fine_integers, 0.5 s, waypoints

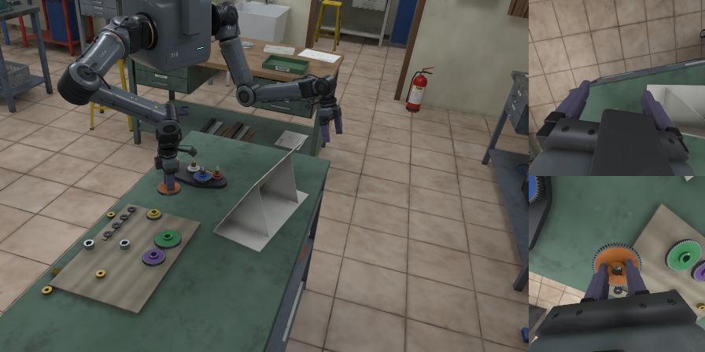R 291 -297 122, 0 0 -100, 88 -48 0, 31. L 608 311 226, 34 0 -94, 0 -100 0, 94. Base. Camera 1317 -1177 1031, -48 69 -54, 79 61 8
29076,-29654,12181,27016,15999,20,3138,60819,31058,22598,-30919,-39,-5416,9400,0,0,0

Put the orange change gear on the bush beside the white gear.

20831,-17086,12289,20691,23685,-18,46,60869,31047,22627,-30925,-37,-5429,9400,11,2,0
